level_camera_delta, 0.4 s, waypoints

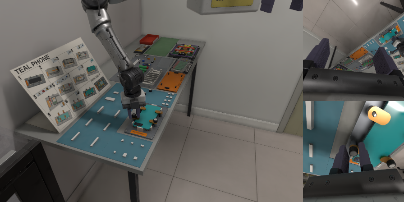R -77 562 731, -1 100 0, 97 1 24, 24. L 383 122 674, 0 100 0, -97 0 -24, 94. Base. Camera 1413, 0 56 83, 100 0 0

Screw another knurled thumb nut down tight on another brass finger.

R503484514500493500500 L500500500 B500500500
